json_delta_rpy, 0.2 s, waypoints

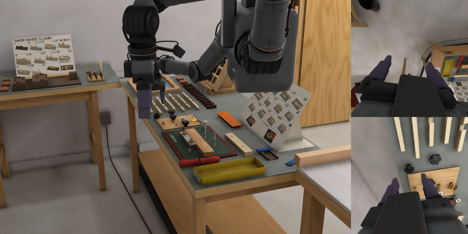R 379 -740 97, 0 0 -100, -96 -29 0, 62. L 371 466 512, 0 0 -100, 0 -100 0, 94. Base. Camera 314 1497 883, -2 -93 -36, -100 3 -2

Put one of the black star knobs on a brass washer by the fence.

{"right": {"position": {"x": -17.4, "y": -10.0, "z": -8.3}, "rotation": {"roll": 0.0, "pitch": 0.0, "yaw": -7.8}, "grip": 0.62}, "left": {"position": {"x": 0.0, "y": 0.0, "z": 0.4}}}
